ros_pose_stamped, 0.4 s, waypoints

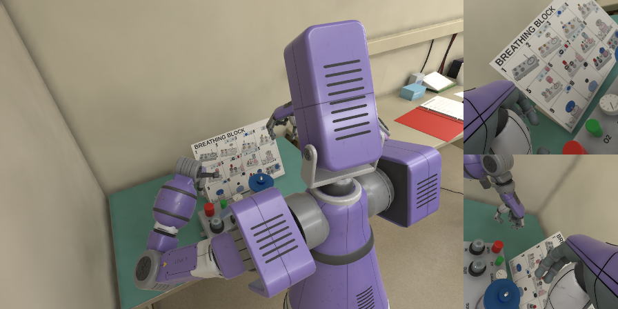R 367 -119 395, 1 0 -100, 65 76 1, 50, tips 15 14 124, 24 79 126, 6 79 125, -10 41 66. L 441 182 212, 0 0 -100, -92 39 0, 19, tips 17 -23 107, 17 -70 108, 6 -44 74, -10 -40 66. Base. Camera -256 347 910, 73 -31 -61, -43 -90 -7
right_pose: {position: {x: 0.3673, y: -0.1193, z: 0.3945}, orientation: {x: 0.346, y: 0.938, z: 0.002, w: 0.004}}
right_gripper: {position: 0.0497}
right_thumb: {thumb_x: 0.0149, thumb_y: 0.0144, thumb_z: 0.1242}
right_index: {index_x: 0.0236, index_y: 0.0791, index_z: 0.1255}
right_middle: {middle_x: 0.0065, middle_y: 0.0792, middle_z: 0.1255}
right_ring: {ring_x: -0.0100, ring_y: 0.0406, ring_z: 0.0656}
left_pose: {position: {x: 0.4409, y: 0.1821, z: 0.2117}, orientation: {x: 0.552, y: -0.834, z: 0.000, w: 0.002}}
left_gripper: {position: 0.0193}
left_thumb: {thumb_x: 0.0168, thumb_y: -0.0228, thumb_z: 0.1067}
left_index: {index_x: 0.0169, index_y: -0.0704, index_z: 0.1081}
left_middle: {middle_x: 0.0065, middle_y: -0.0436, middle_z: 0.0741}
left_ring: {ring_x: -0.0100, ring_y: -0.0404, ring_z: 0.0661}
base: {forward: 0.0000, left: 0.0000, turn_left: 0.000}

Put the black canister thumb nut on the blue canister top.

right_pose: {position: {x: 0.3147, y: -0.1871, z: 0.3556}, orientation: {x: 0.268, y: 0.963, z: -0.004, w: -0.002}}
right_gripper: {position: 0.0496}
right_thumb: {thumb_x: 0.0150, thumb_y: 0.0146, thumb_z: 0.1242}
right_index: {index_x: 0.0236, index_y: 0.0790, index_z: 0.1248}
right_middle: {middle_x: 0.0064, middle_y: 0.0790, middle_z: 0.1248}
right_ring: {ring_x: -0.0100, ring_y: 0.0405, ring_z: 0.0650}
left_pose: {position: {x: 0.4407, y: 0.1819, z: 0.2119}, orientation: {x: 0.552, y: -0.834, z: 0.000, w: 0.001}}
left_gripper: {position: 0.0198}
left_thumb: {thumb_x: 0.0168, thumb_y: -0.0221, thumb_z: 0.1065}
left_index: {index_x: 0.0169, index_y: -0.0705, index_z: 0.1080}
left_middle: {middle_x: 0.0065, middle_y: -0.0440, middle_z: 0.0736}
left_ring: {ring_x: -0.0100, ring_y: -0.0404, ring_z: 0.0656}
base: {forward: -0.0001, left: 0.0000, turn_left: 0.000}
